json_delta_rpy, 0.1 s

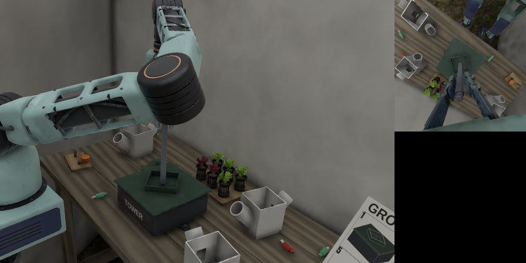R 433 -24 293, 2 0 -100, -69 73 -1, 27. Base. Camera -161 -701 653, 67 63 -40, 70 -71 7

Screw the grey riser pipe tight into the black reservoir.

{"arm": {"position": {"x": 0.1, "y": 0.3, "z": 0.0}, "rotation": {"roll": -0.1, "pitch": 0.0, "yaw": 0.4}, "grip": 0.00}}
